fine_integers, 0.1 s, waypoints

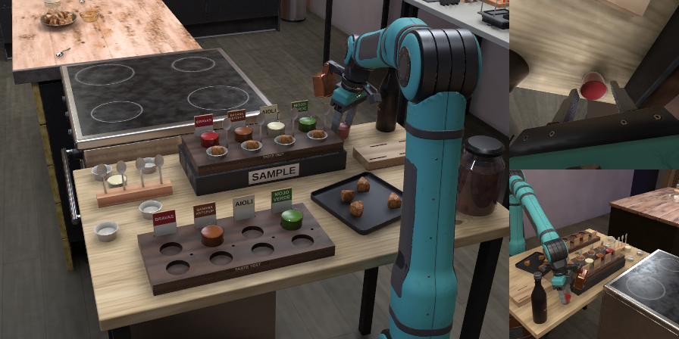R 699 -211 848, 19 9 -98, -41 91 0, 58. Camera -599 651 1587, 79 -36 -50, -42 -91 0
69886,-21083,84780,-6172,28736,666,5844

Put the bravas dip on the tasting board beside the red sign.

69857,-21088,84564,-6174,28730,648,5541
